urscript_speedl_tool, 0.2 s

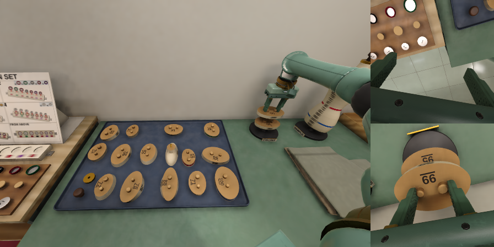R 415 388 540, 0 100 1, -100 0 3, 49. L -523 258 156, 0 100 0, 88 0 -48, 110. Base. Camera 520, 0 67 75, 100 0 0

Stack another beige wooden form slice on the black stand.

speedl(in_tool([0.051, -0.003, 0.071, 0.00, 0.00, 0.00]), a=5) # right
rq_move(154) # right
speedl(in_tool([0.000, 0.000, 0.000, 0.00, 0.00, 0.00]), a=5) # left
rq_move(0) # left
set_base([0.000, 0.000, 0.00])
